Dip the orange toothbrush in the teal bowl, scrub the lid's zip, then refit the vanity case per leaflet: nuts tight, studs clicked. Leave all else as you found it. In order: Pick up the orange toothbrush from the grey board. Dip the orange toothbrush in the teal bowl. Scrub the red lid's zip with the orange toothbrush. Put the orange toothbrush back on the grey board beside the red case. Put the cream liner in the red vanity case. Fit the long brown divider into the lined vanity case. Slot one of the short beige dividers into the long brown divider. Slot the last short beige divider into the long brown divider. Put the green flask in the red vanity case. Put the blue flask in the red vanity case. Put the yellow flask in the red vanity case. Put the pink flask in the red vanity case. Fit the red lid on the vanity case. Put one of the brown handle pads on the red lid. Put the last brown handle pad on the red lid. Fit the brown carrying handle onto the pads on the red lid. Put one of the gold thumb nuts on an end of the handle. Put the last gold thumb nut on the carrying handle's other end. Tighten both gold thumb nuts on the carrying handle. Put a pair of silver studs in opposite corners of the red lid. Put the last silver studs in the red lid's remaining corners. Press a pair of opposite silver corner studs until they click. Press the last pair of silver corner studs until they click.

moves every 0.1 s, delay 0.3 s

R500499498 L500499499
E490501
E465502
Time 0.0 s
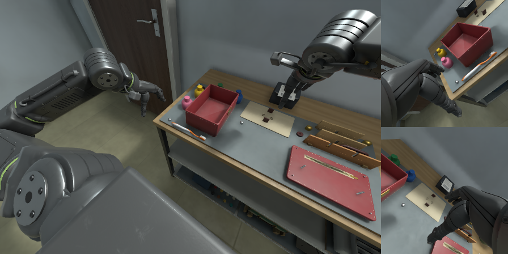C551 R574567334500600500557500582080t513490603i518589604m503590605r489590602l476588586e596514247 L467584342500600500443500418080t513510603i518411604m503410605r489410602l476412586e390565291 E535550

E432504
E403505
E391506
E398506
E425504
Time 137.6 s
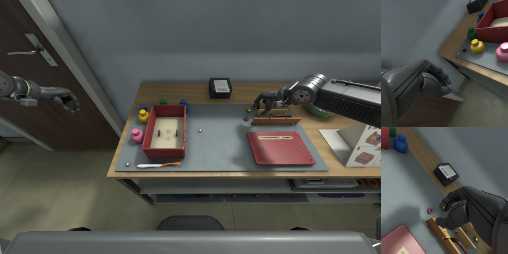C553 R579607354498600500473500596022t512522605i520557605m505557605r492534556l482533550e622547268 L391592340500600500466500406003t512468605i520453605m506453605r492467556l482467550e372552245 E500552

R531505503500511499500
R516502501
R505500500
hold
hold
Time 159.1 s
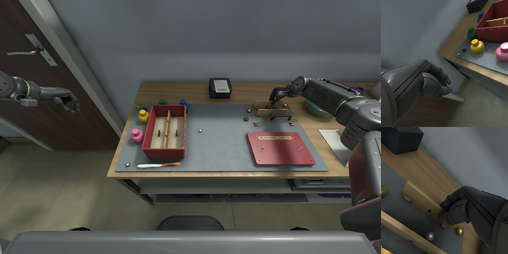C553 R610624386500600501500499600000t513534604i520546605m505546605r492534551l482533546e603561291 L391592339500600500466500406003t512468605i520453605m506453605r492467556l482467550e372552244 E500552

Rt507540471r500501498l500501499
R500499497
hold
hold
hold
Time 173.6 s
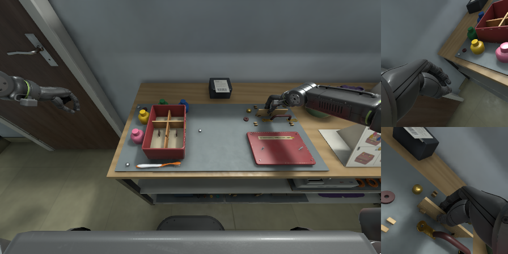C553 R599624372500600500499500600003t513529605i520545606m506546606r492534555l482533550e614551281 L391592340500600500466500406003t512468605i520453605m506453605r492467556l482467550e372552245 E500552

Rt507542471i494478487m499481486r500500497
Rl500500498
Ri493478487r500500498
Ri494477487r500500498l500500498
Rt507540472r500500498l500500498
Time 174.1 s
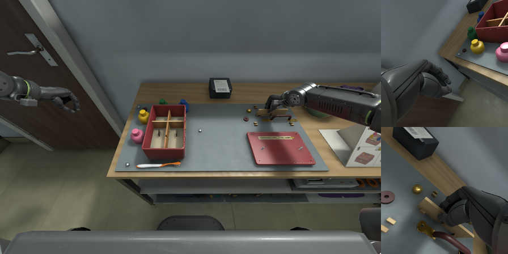C553 R599624372500600500499500600000t513532604i520544605m505544604r492534553l482533548e614551281 L391592340500600500466500406003t512468605i520453605m506453605r492467556l482467550e372552245 E500552

hold
Rr500500498l500501498
R500498498
R500492498
R500484498r500501498l500501498
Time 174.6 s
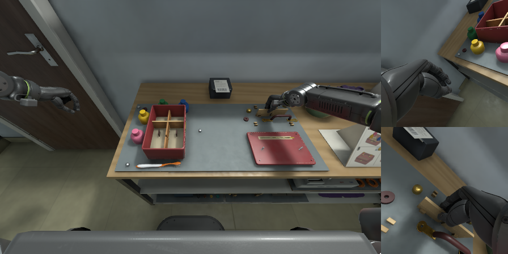C553 R599624372500600500499500600000t513532604i520544606m505544604r492534550l482533545e614551281 L391592340500600500466500406003t512468605i520453605m506453605r492467556l482467550e372552244 E500552

R500470499
R500458499
R498445498
R494438497m499482488r499501500e504477491
R479443493
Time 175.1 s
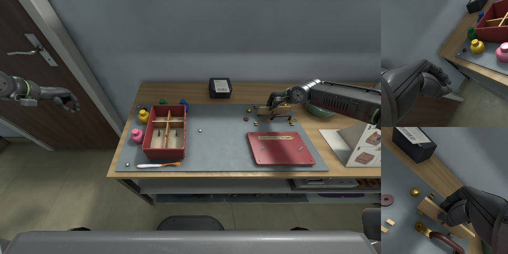C553 R599618371500600500500500600000t513532604i520544606m505544604r492535547l482535543e615549279 L391592339500600500466500406003t512468605i520453605m506453605r492467556l482467550e372552244 E500552

R462454487500500499500
R447472482
R437486479
R433495478e490489511
R432499477e486487515
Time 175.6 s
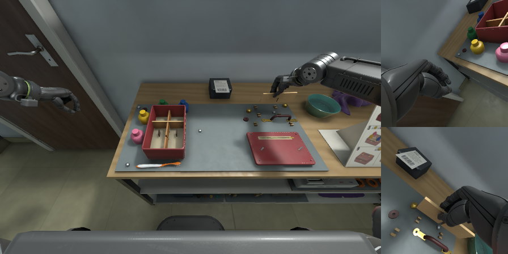C553 R591597369500600500500500600000t513532603i520544606m505544604r491536547l482535543e617541276 L391592340500600500466500406003t512468605i520453605m506453605r492467556l482467550e372552245 E500552

R432499477
R432499477499500499500
R432499477
R432500477
R431500477e466489529
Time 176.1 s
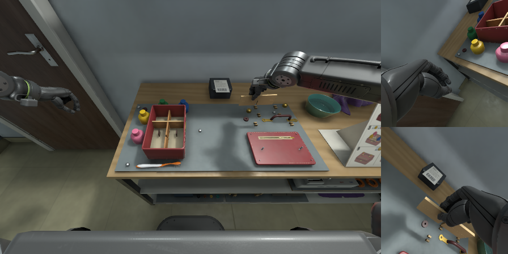C553 R563594360501600500500500600000t513532603i520544606m505544604r491536547l482535543e613536280 L391592340500600500466500406003t512468605i520453605m506453605r492467556l482467550e372552245 E500552

R432500477e460488530
R432499477500499500500
R433499477
R432499477500500499500e445486527
R432499477t506539473i493476486e438479522
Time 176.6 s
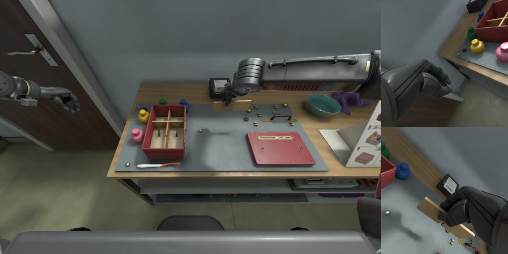C553 R534594351502600500500500600000t513532603i520544606m505544604r491536547l482535543e601531291 L391592340500600500466500406003t512468605i520453605m506453605r492467556l482467550e372552245 E500552

R433499477e431473516
R433500477e431479512
R434499477e433487509
R434499477500499500500e437502509
R433499477e438510507
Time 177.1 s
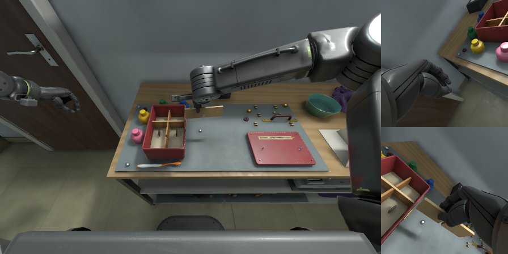C553 R505594341504600500500500600000t512532603i520543605m505544605r491536547l482535543e577524302 L392592340500600500466500406003t512468605i520453605m506453605r492467556l482467550e373552245 E500552

R435501477e441519506
R447508481500500500500e452526506
R464516486e466530506
R481515492e482525505
hold
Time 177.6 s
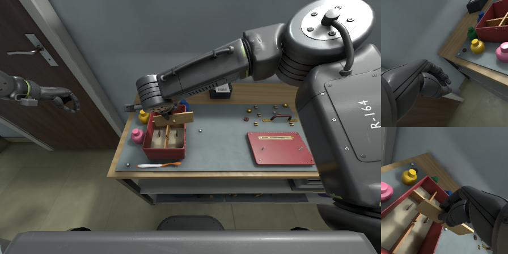C553 R477594332505600499499501600000t512532603i520543605m505545605r491536547l482535543e550524305 L392592340500600500466500406003t512468605i520453605m506453605r492467556l482467550e373552245 E500552

hold
hold
hold
hold
R502501498504504500500e493494497
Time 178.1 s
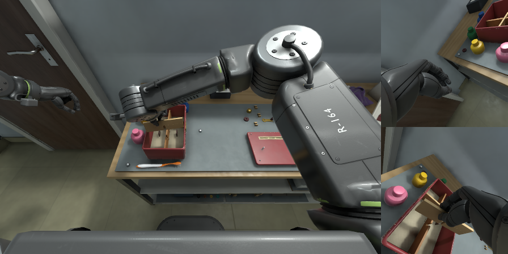C553 R470599330505600499500501600000t511532603i520543605m505545605r491536547l482535543e541532307 L392592340500600500466500406003t512468605i520453605m506453605r492467556l482467550e373552245 E500552

R502503497508508501500e485489494
R501504497510509501500e481486492
R501504497509509501500e481488492
R501506498e484494494
R500507498e490502498
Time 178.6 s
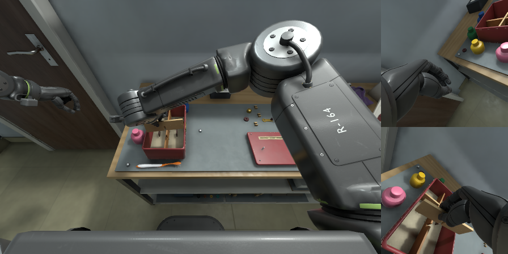C553 R470600330504600504505496600000t511532603i520543605m505545605r491536547l482535543e540531306 L392592340500600500466500406003t512468605i520453605m506453605r492467556l482467550e373552245 E500552

R500509499t508539473m498480487
R500511499
R502514499500500503500e504517506
R503517499500500505500e509521508
R504517500500500505500e508520507
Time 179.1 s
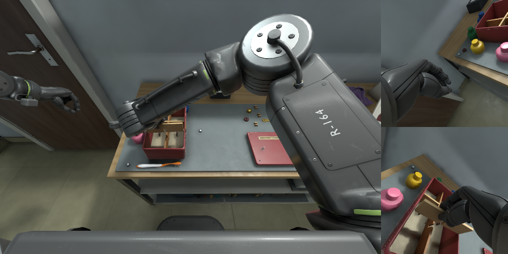C553 R470603329504599510511490599000t511532603i520543605m505545605r491536547l482535543e535528304 L392592340500600500466500406003t512468605i520453605m506453605r492467556l482467550e373552245 E500552

R503516499e503518505
R502516499
R501516499
R501518499
R501518499t509539473m497479486e497518502
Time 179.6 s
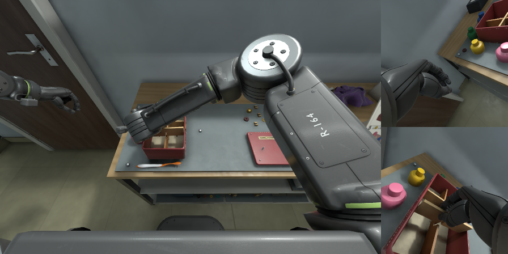C553 R470610329499600510512490599000t511532603i520543605m506545605r491536547l482535543e537535307 L392592340500600500466500406003t512468605i520453605m506453605r492467556l482467550e373552245 E500552

R501518499e498518502
R501516499e499518502
R501515499
R501514499
hold
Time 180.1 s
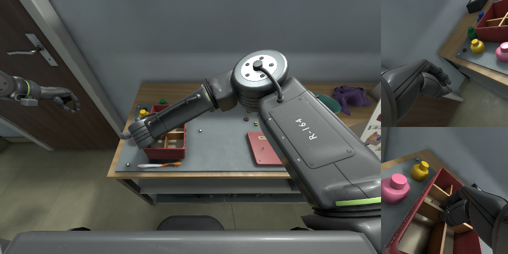C553 R470618330499600510512491599000t511532603i520543605m506545605r491536547l482535543e536542308 L392592340500600500466500406003t512468605i520453605m506453605r492467556l482467550e373552245 E500552

hold
hold
Rt507531483i494482491m498484490
Rt502512496i498494497m499494497
Rt500499500i500501500m500501500
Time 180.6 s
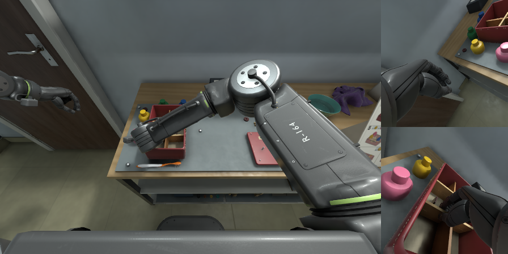C553 R470622330499600510512490599000t511532603i520543605m506545605r491536547l482535543e536546308 L392592340500600500466500406003t512468605i520453605m506453605r492467556l482467550e373552245 E500552

Rt500499500
Rt500499500i500502500m500501500
Rt500498500i500502500m500502500
R501500499t500495500i501507500m500506500r500500501l500499501
Rt501492500i500509500m500508500r500499504
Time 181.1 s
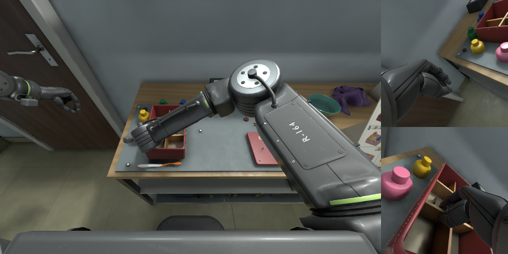C553 R470622330499600510512490599003t511530604i521545606m506547606r491536547l482535543e536546308 L392592340500600500466500406003t512468605i520453605m506453605r492467556l482467550e373552245 E500552

Rt501495501i499508500m500506500r500499503l500499503
Rt501498501r500499506l501498504
Rl501499505
Rl500500503
Rr500500502l500500502
